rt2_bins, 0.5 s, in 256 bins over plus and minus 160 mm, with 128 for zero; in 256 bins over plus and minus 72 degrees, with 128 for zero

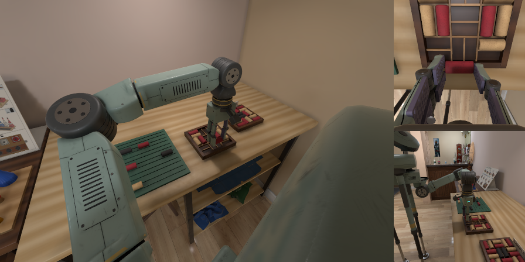R 470 -414 78, -1 1 -100, -26 -97 -1, 43. Base. Camera 217 -59 474, 55 -53 -65, -70 -72 0

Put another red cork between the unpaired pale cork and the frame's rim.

0 120 90 120 128 128 128 173 128 128 128
